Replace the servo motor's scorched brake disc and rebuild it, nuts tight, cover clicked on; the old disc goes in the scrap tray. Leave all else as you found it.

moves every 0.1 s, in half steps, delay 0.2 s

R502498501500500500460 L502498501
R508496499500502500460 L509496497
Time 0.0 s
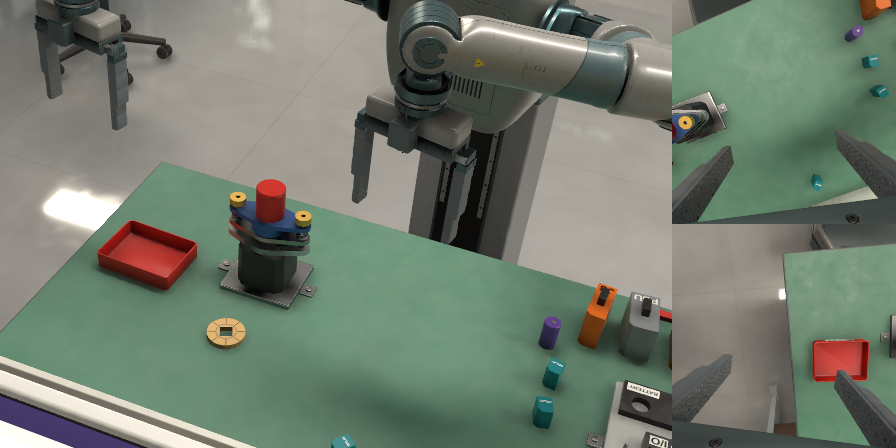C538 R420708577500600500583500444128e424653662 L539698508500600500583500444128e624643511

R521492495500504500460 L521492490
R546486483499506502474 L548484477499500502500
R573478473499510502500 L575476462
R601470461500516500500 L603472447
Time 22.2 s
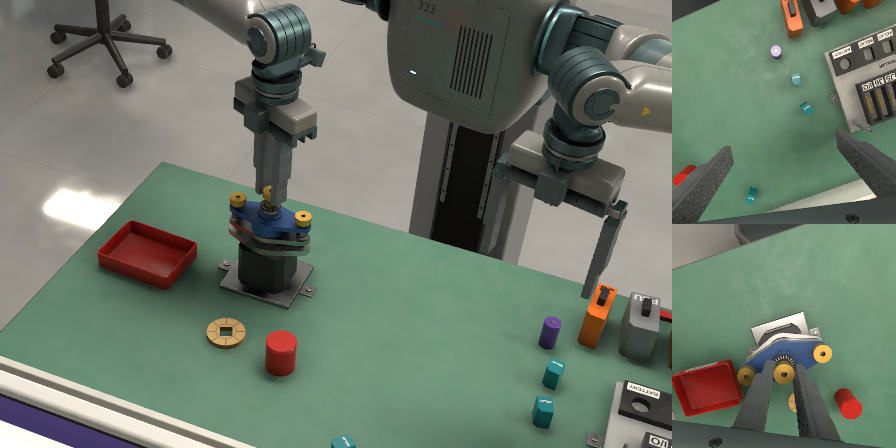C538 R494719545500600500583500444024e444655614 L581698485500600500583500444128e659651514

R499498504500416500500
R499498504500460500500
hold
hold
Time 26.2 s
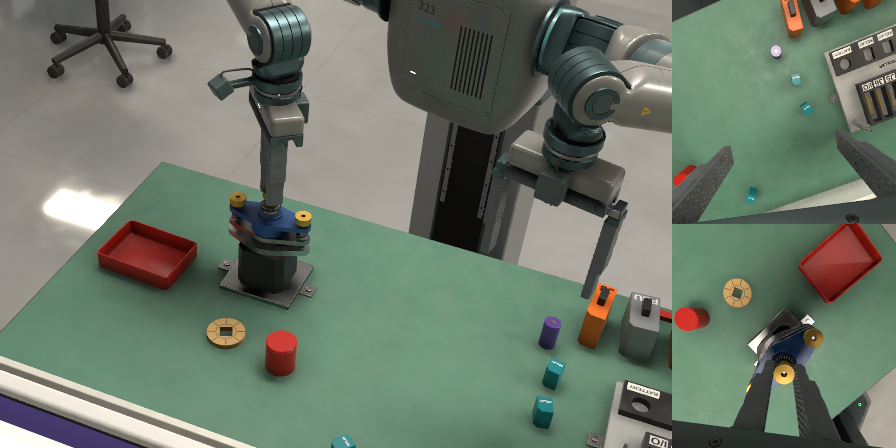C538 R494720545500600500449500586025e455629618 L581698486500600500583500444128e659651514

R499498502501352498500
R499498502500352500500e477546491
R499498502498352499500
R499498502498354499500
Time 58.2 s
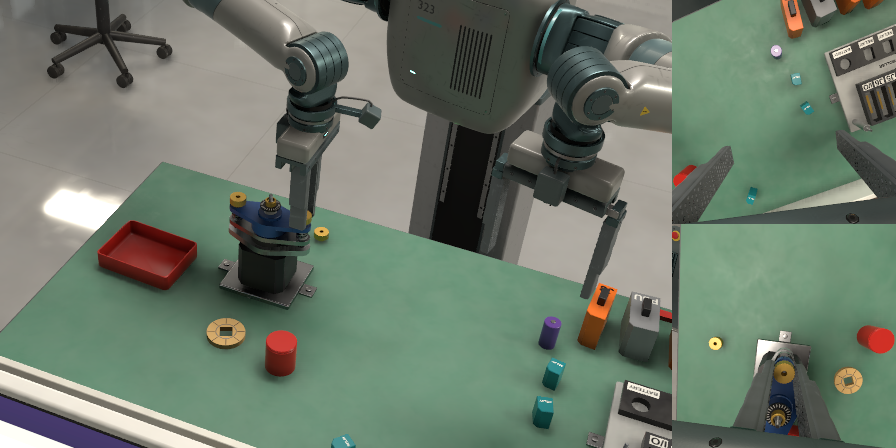C538 R506727540499600500484500401024e453651605 L581698486500600500583500444128e659652514

R506498502501356498500
R505498503501356498500
R505498503503358500500e495532494
R504498505503358500500
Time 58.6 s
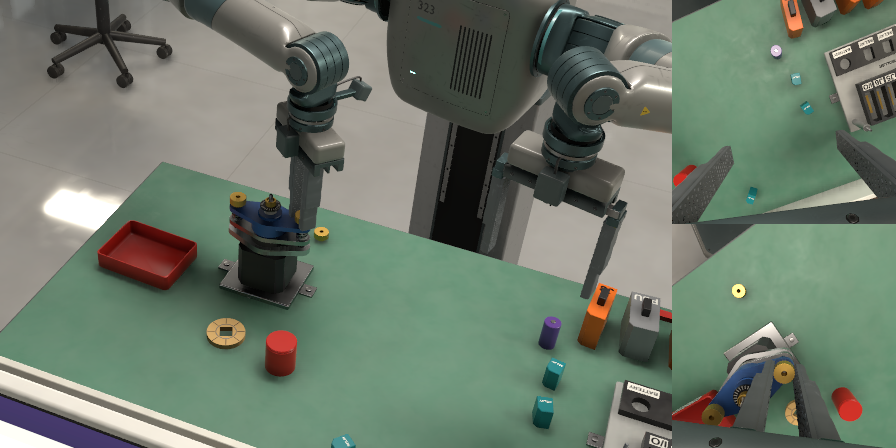C538 R506726540499600499564500424024e451657605 L581698485500600500583500444128e659651514

R504498505503358500500
R504498505503388500500e499522494
R502498504503434500510
R502498504502502501508
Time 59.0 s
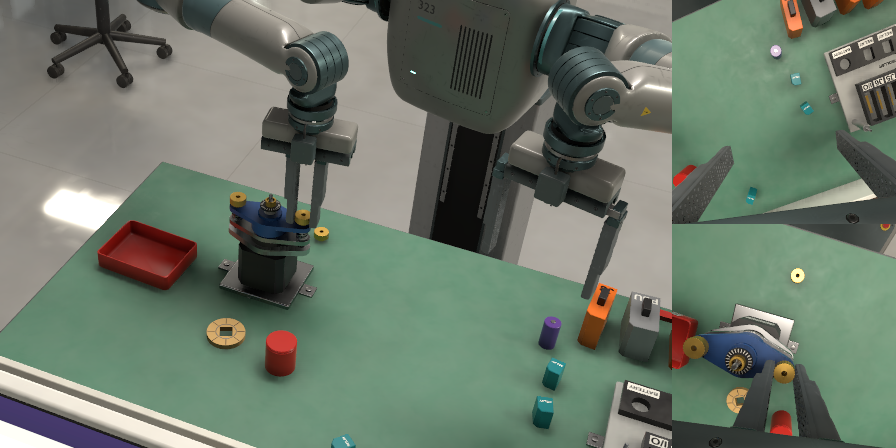C538 R507726540500600499600500498024e450661604 L581698485500600500583500444128e659651514

R500498503500568500500
R499500504500614500500e504484501
R499500504498634499500
R499498504500640500500
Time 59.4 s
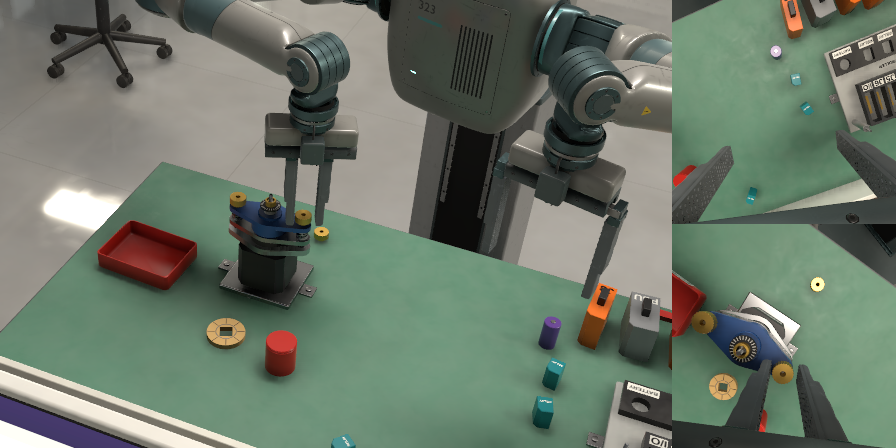C538 R507726540499600500600501491032e451660604 L581698486500600500583500444128e659651514

R500496503500642500500e508472503
R499498502500642500500
R499498502498640499500
R499498502497640500500
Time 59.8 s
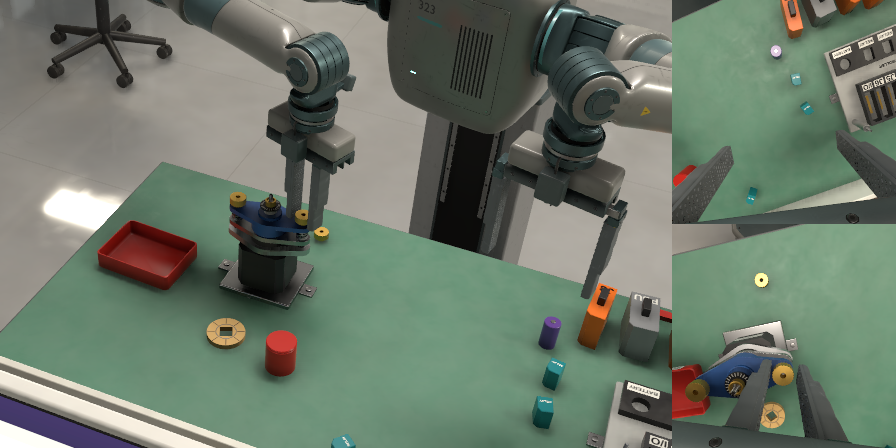C538 R507727540500600500559501420032e452655605 L581698486500600500583500444128e659651514

R499498504497640500500e508474503
R499498504500642500500
R500498503500642500500e513468502
R499498502498642499500
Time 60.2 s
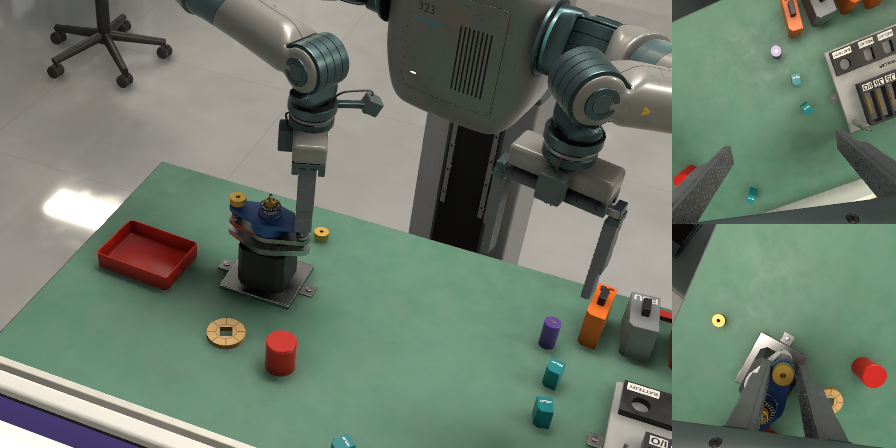C538 R507727540499600500479500402032e453650605 L581698486500600500583500444128e659651514

R500498503498640499500
R499498504500640500500e515466503
R500498503500642500500
R499496502499646502500
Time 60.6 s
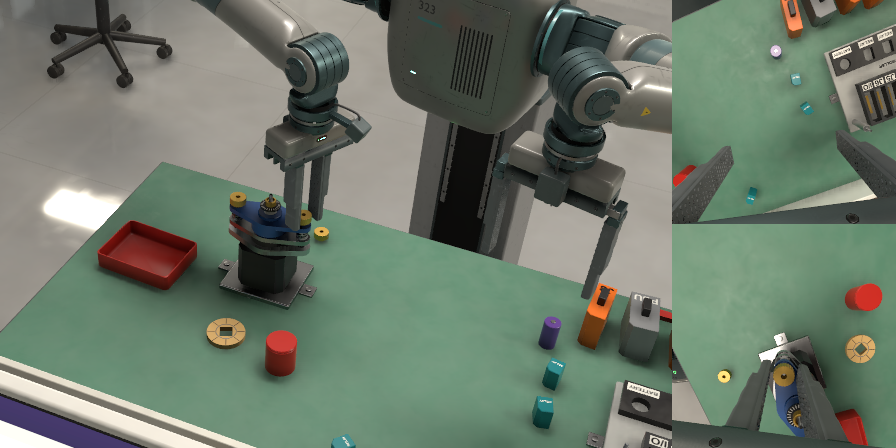C538 R507727540500600500412500452032e455644606 L581698485500600500583500444128e659651514

R500498503499646502500
R500498503499648502500e525460503
R498498503498648499500
R498498503498648499500e532454503
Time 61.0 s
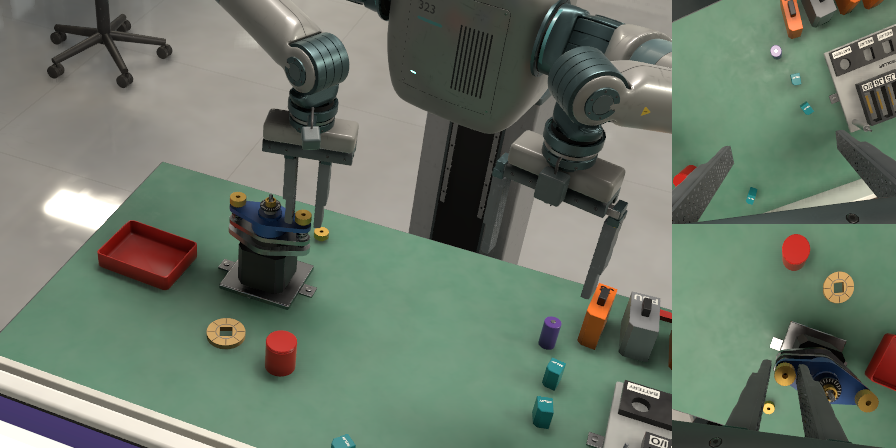C538 R507727540499600500407499537032e459637607 L581698485500600500583500444128e659651514

R499498504500648500500
R500498503500648500500
R500496503499648502500
R499498502499642502500
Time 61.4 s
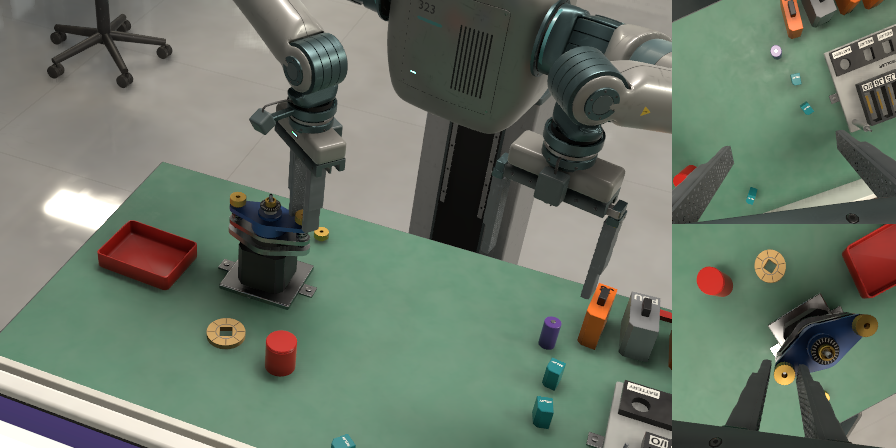C538 R507727540500600500472500596032e465628608 L581698486500600500583500444128e659651514

R498498503500602500500
R498498503500554500500
hold
hold
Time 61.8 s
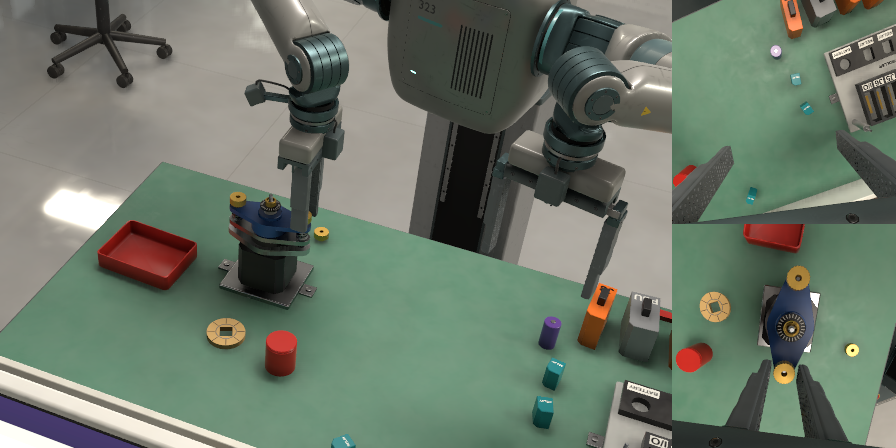C538 R507727540500600500545500589032e471622608 L581698486500600500583500444128e659651514

R500498503
R500498503500494500468
R500498503500454500500
R500498503500406500500
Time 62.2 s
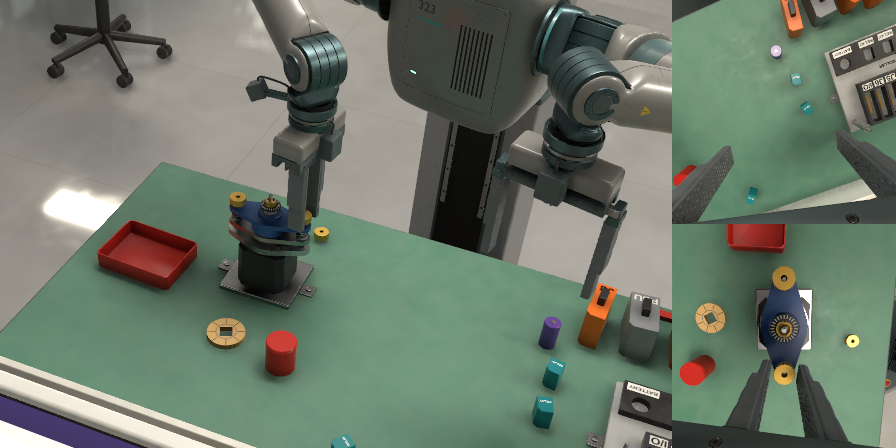C538 R507726540499600500548500587032e471622608 L581698485500600500583500444128e659651514

R500498503500370500500
R500498503501356498500
R499498502501354498500e461554493
R499498502501354498500
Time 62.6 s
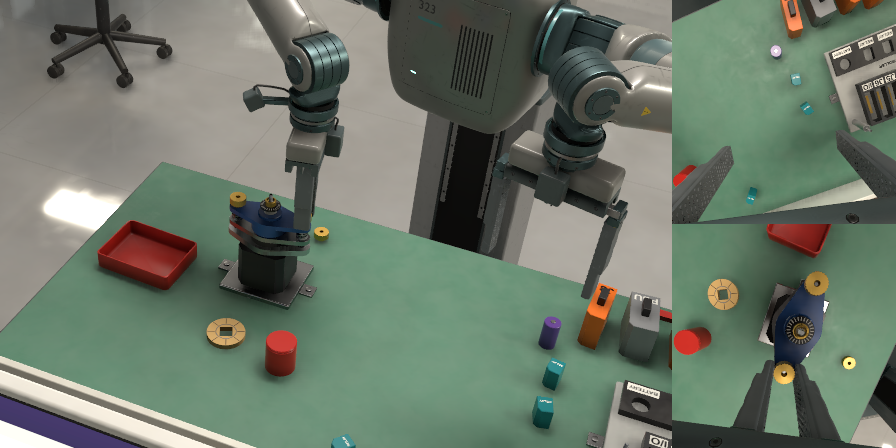C538 R507726540499600500495500600025e465629608 L581698486500600500583500444128e659651514

R499498502501352498500
R500498500501352498500
R500498500501352498500e477548491
R500498500498352499500
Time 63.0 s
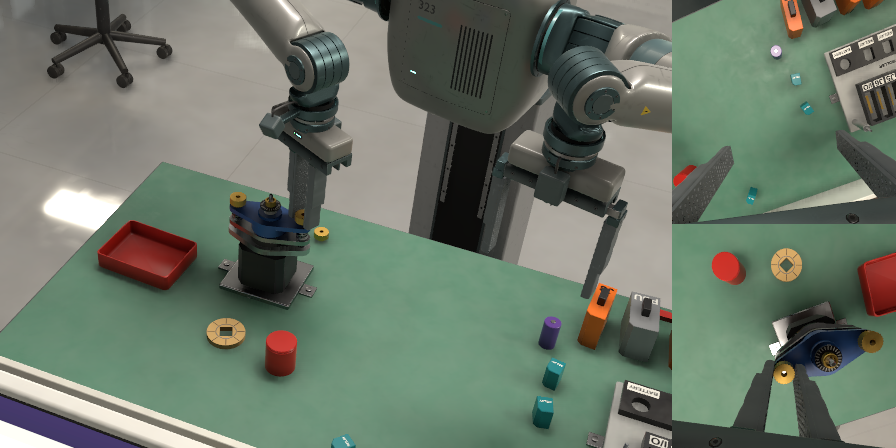C538 R507726540499600500419499559025e459637607 L581698486500600500583500444128e659651514

R500498500498354499500
R502498501498356499500
R503498500500358500500e487540491
R503498500501360498500
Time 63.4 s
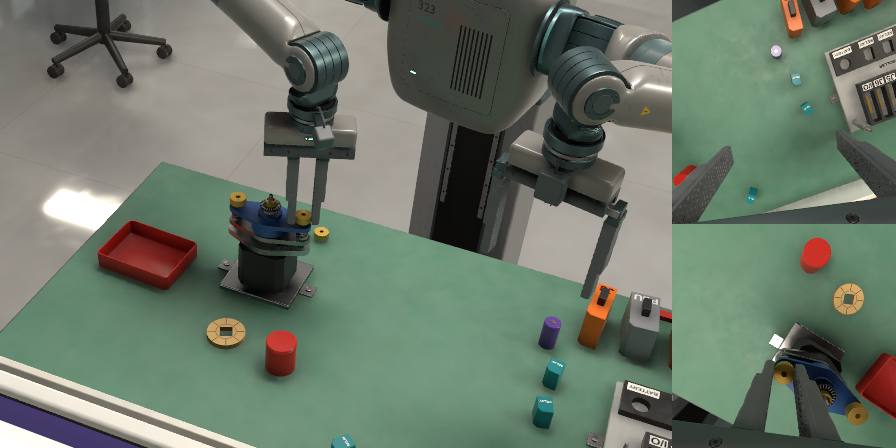C538 R507726541499600500404499474025e455644606 L581698486500600500583500444128e659651514

R503498500501360498500
R503498500501360498500e490536493
R503498502500358497500
R503498502500358497500
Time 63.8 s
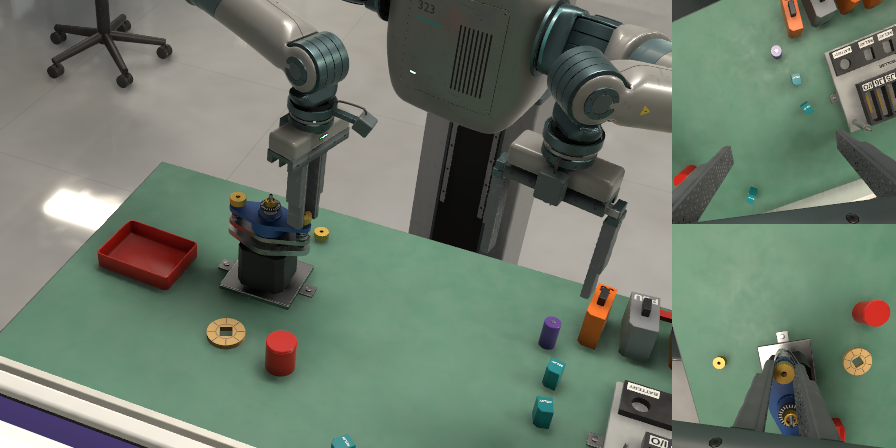C538 R507726540499600500456500410024e453651605 L581698486500600500583500444128e659651514

R503498502501358498500e495530494
R503498502501360498500
R503498502501360498500
R503498502501358498500
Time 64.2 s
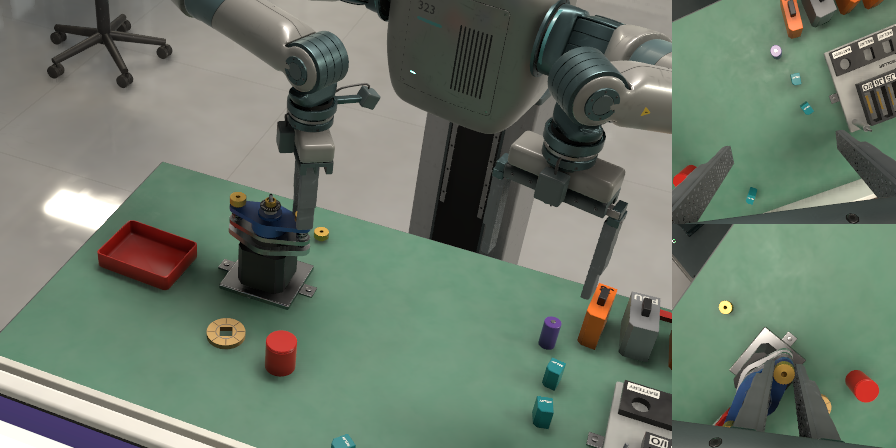C538 R507726540499600500540500408024e451655605 L581698485500600500583500444128e659652514

R503498502503358500500e499526492
R503498502502358501500
R502498504500374500500
R502498504500416500500
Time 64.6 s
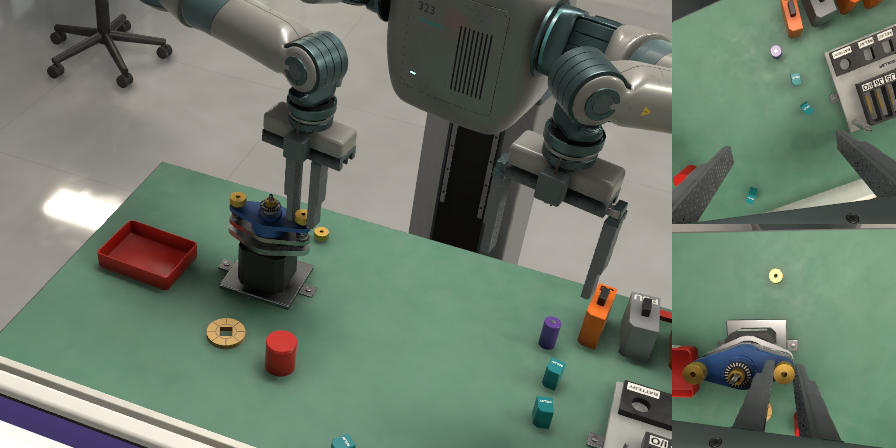C538 R507726540500600500595500470024e450660604 L581698485500600500583500444128e659651514

R502498504500474500510
R502498504500544500508
R502498504500598500500e504484501
R500498503500630500500
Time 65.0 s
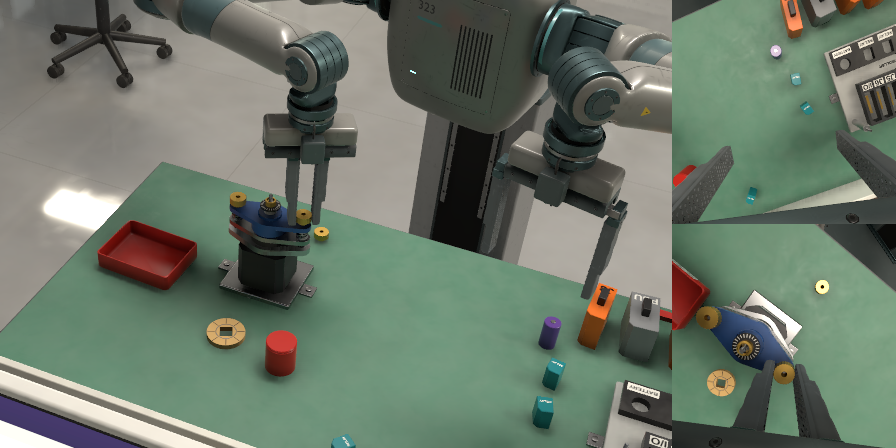C538 R507726540500600500599500512033e450662604 L581698485500600500583500444128e659651514

R499498502500640500500
R499500502500640500500e505478503
R499498502500640500500
R500498503498640499500
